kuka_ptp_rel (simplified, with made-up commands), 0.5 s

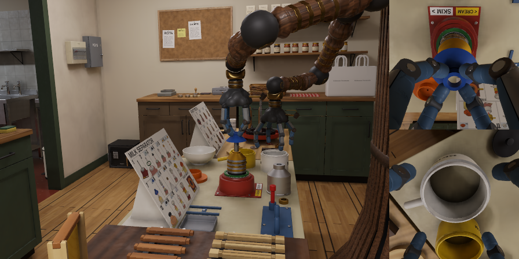R joints 80 50 -127 127 38 -91 39, 401 -209 914, 0 0 -100, 93 35 0, 147, tips 0 -83 179, 83 0 179, 0 84 179, -83 0 179. L joints 40 76 -109 115 69 -79 35, 552 103 1032, 0 0 -100, -72 70 0, 27, tips 0 24 178, 24 0 178, 0 -23 178, -24 0 178. Torso joints 552. Base. Camera 382 1612 1337, 22 -96 -19, -98 -22 -3

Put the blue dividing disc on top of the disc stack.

R: PTP_REL {A1 0.02, A2 -0.01, A3 -0.04, A4 -0.05, A5 -0.03, A6 0.06, A7 -0.02}
R: GRIP(147.7)
L: PTP_REL {A1 -0.47, A2 -2.18, A3 -3.01, A4 -2.75, A5 -2.83, A6 2.55, A7 -0.62}
L: GRIP(12.7)
L: SET_middle({middle_x 1.0, middle_y -1.4, middle_z 0.4})
